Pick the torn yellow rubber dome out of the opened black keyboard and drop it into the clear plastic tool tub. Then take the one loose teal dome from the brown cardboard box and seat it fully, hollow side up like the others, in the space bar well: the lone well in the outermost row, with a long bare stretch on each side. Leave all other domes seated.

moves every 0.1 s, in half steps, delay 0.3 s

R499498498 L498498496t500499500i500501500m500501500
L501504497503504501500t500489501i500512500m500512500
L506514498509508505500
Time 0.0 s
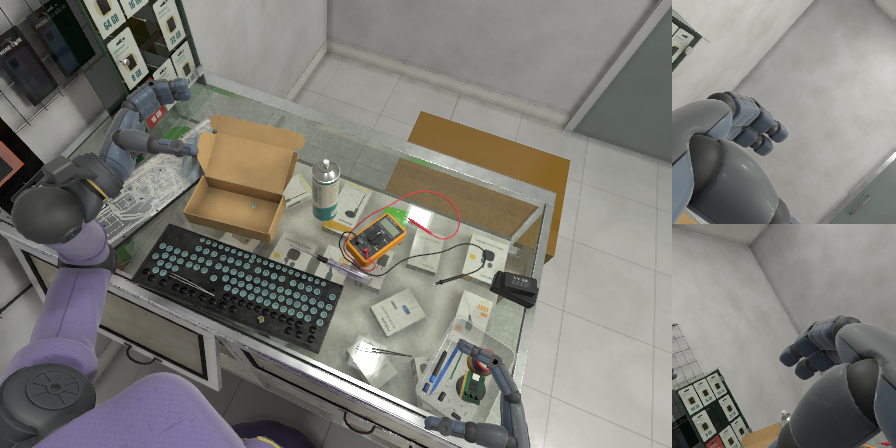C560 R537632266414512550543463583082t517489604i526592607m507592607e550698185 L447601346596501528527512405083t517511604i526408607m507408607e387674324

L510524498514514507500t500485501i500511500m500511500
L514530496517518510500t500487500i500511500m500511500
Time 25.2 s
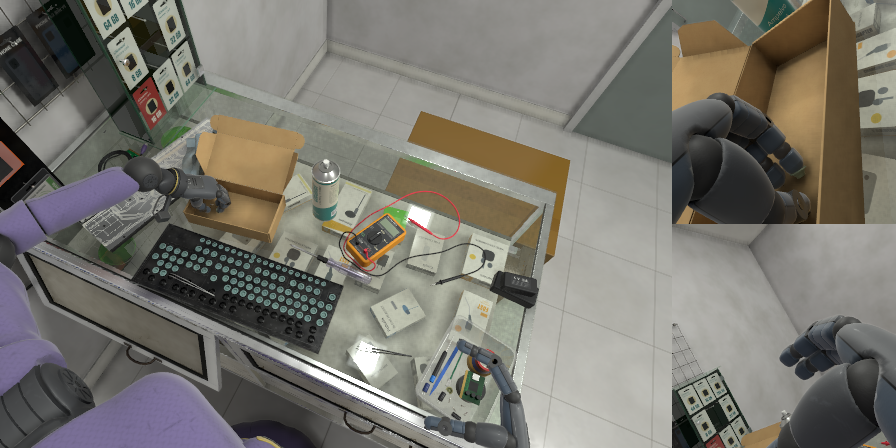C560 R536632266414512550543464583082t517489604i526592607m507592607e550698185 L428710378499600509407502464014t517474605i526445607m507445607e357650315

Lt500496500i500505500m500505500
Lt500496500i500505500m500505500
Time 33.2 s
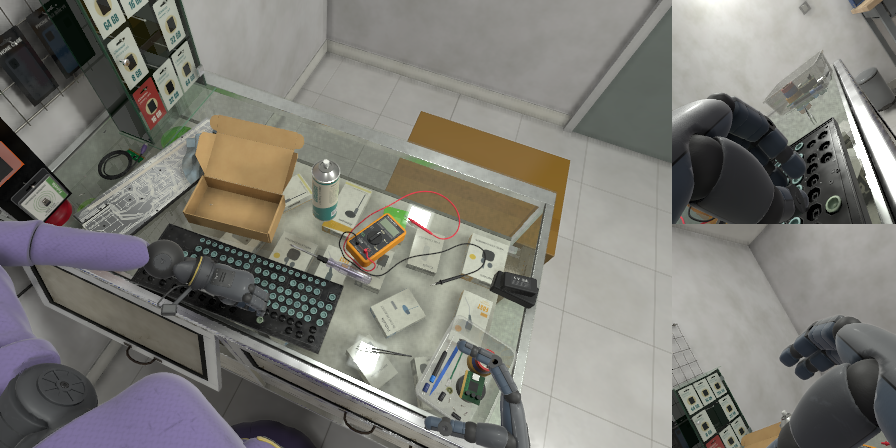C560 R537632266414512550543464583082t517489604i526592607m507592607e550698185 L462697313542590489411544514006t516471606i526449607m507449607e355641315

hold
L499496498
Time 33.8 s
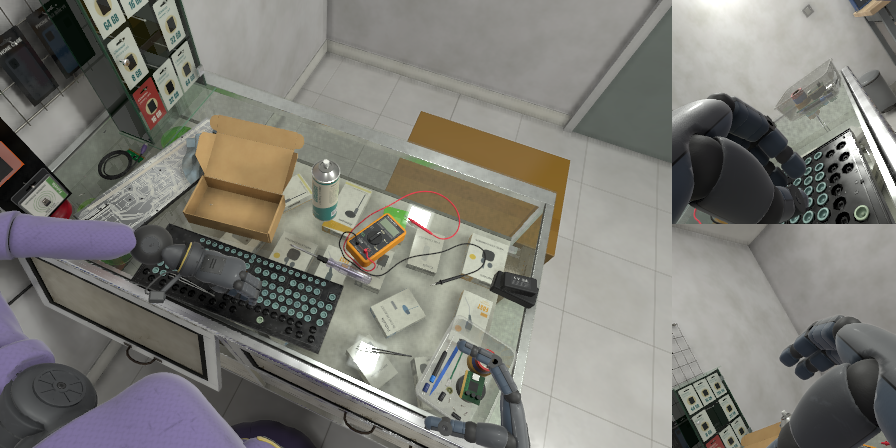C560 R537632266414512550543464583082t517489604i526592607m507592607e550698185 L460690315542590489411544515006t516471606i526449607m507449607e353635312

L486446502
L483442501
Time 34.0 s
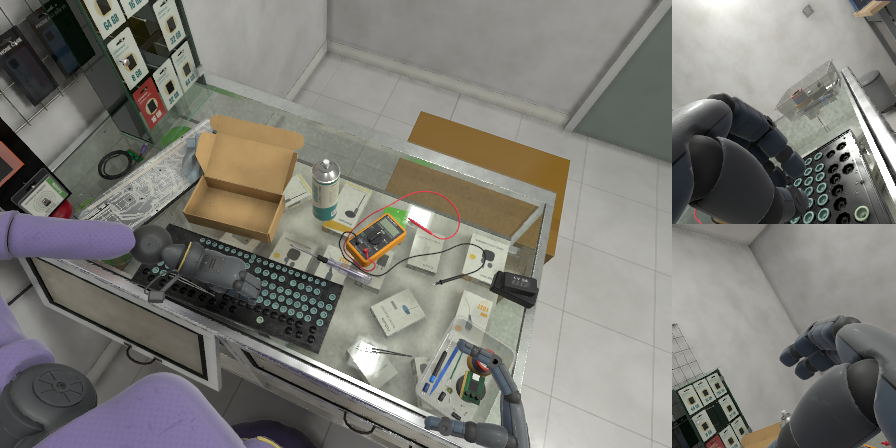C560 R537632266414512550543464583082t517489604i526592607m507592607e550698185 L459689315542590489411544515011t516473606i526447607m507447607e353635312

L485444500
L487452499
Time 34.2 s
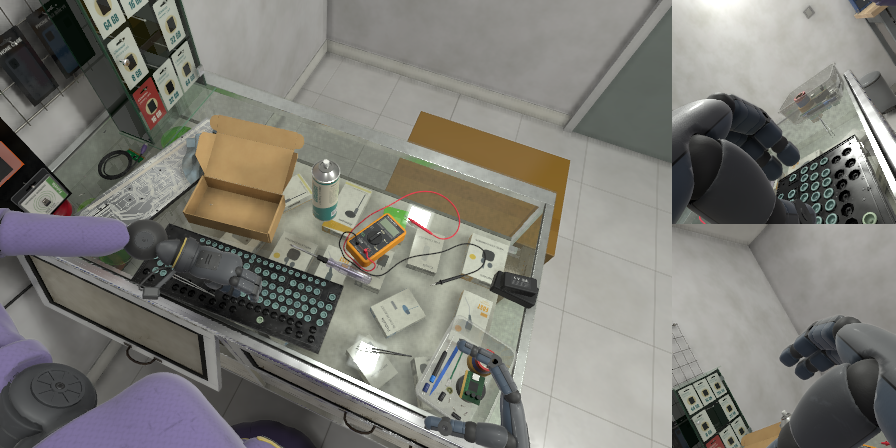C560 R537632266414512550543464583082t517489604i526592607m507592607e550698185 L458684316542590489411544515035t516485606i526434607m507434607e352632311

L493470499
L497488499
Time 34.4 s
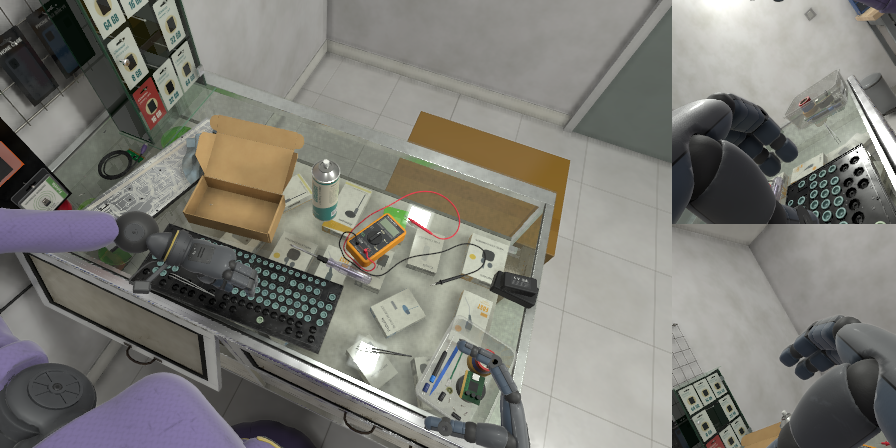C560 R537632266414512550543463583082t517489604i526592607m507592607e550698185 L456678316542590489411544515039t516487606i526432607m507432607e350628308

hold
L499498498
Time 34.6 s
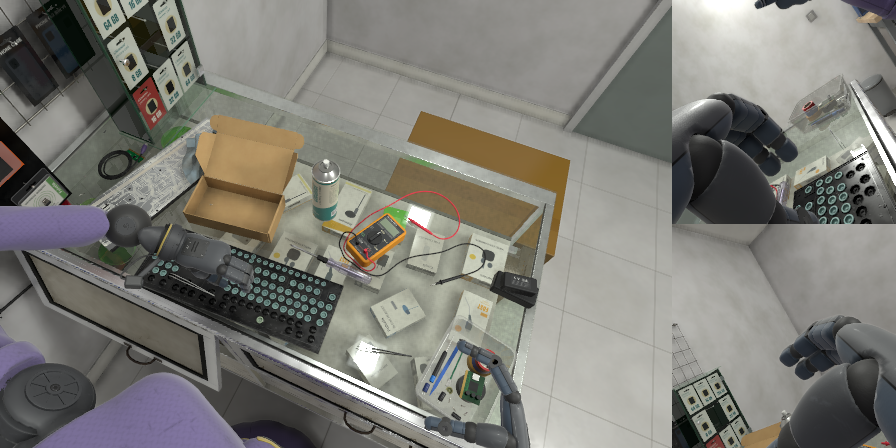C560 R537632266414512550543463583082t517489604i526592607m507592607e550698185 L455674316542590489411543515040t516488606i526432607m507432607e349626306

hold
hold
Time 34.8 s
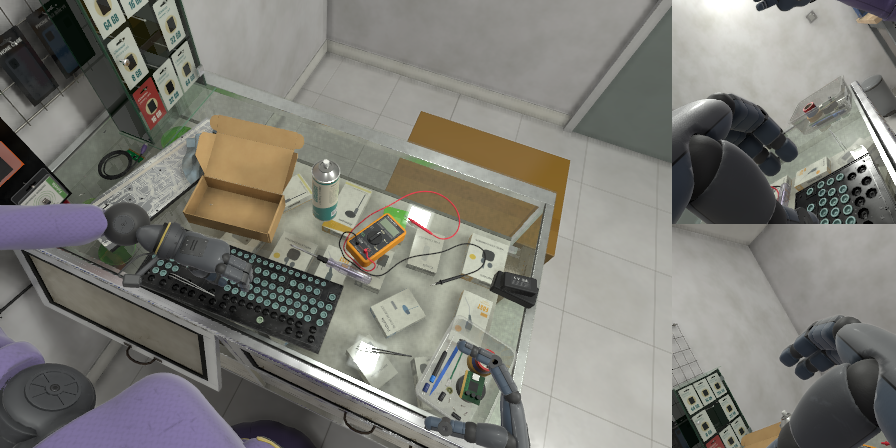C560 R537632266414512550543464583082t517489604i526592607m507592607e550698185 L455673316542590489411543515040t516488606i526432607m507432607e349625305

hold
L500498496
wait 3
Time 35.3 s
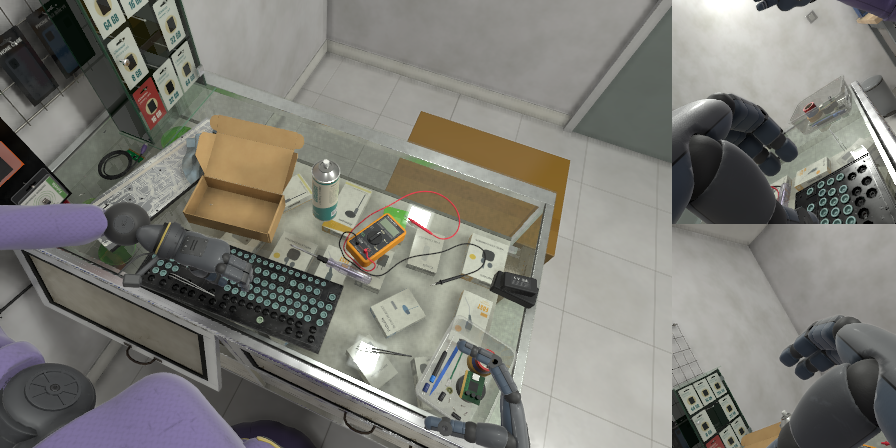C560 R537632266414512550543464583082t517489604i526592607m507592607e550698185 L455673316542590489411544515040t516488606i526432607m507432607e349625306

hold
hold
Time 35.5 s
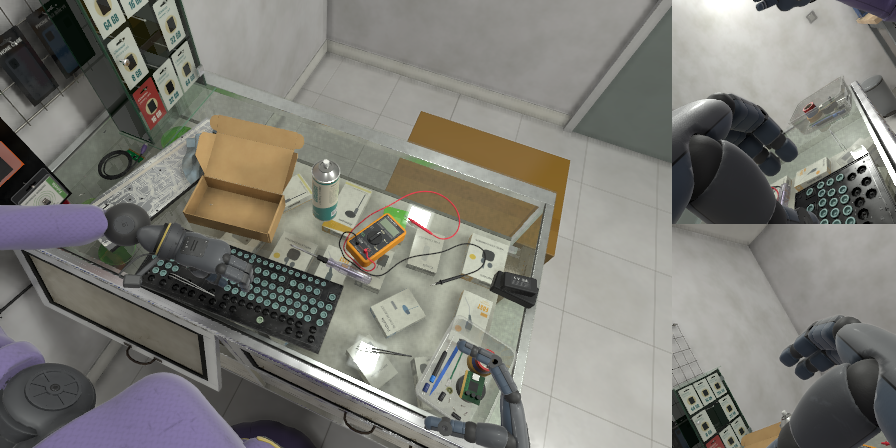C560 R537632266414512550543464583082t517489604i526592607m507592607e550698185 L455673316542590489411544515040t516488606i526432607m507432607e349626306

hold
hold
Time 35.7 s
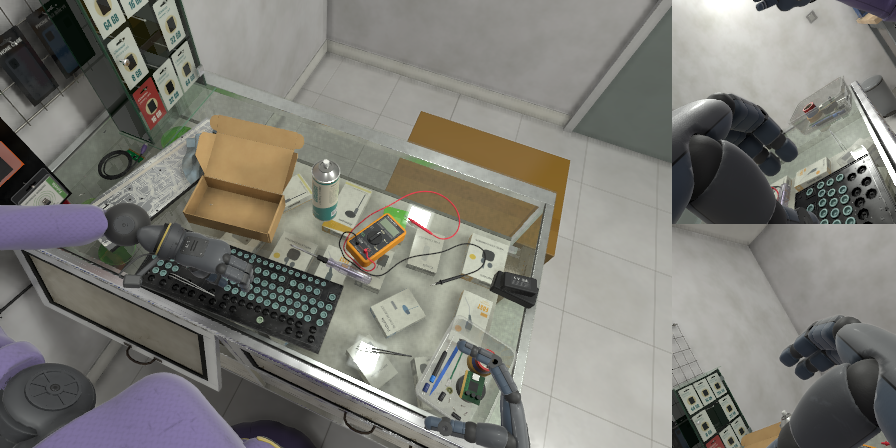C560 R537632266414512550543464583082t517489604i526592607m507592607e550698185 L455673316542590489411544515040t516488606i526432607m507432607e349626306

hold
hold
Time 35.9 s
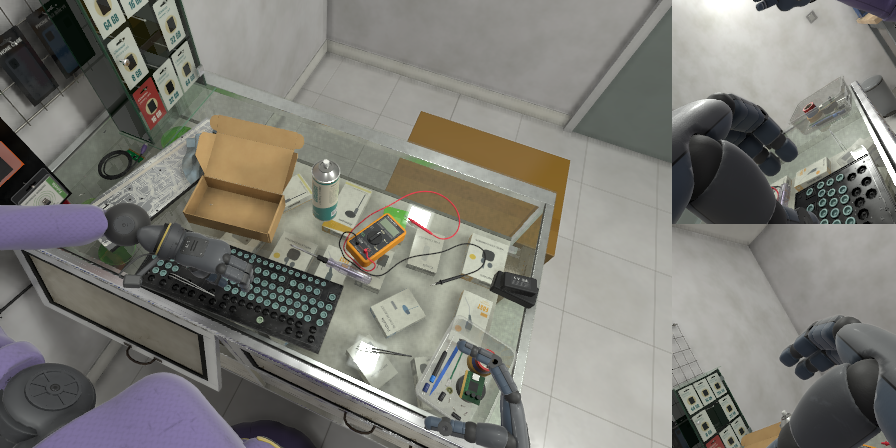C560 R537632266414512550543464583082t517489604i526592607m507592607e550698185 L455673316542590489411544515040t516488606i526432607m507432607e349626306

hold
hold
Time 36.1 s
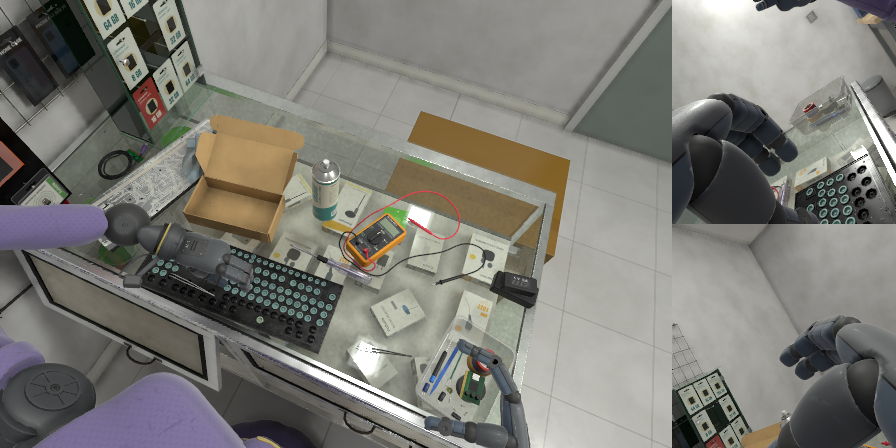C560 R537632266414512550543464583082t517489604i526592607m507592607e550698185 L455673316542590489411544515040t516488606i526432607m507432607e349626306

done
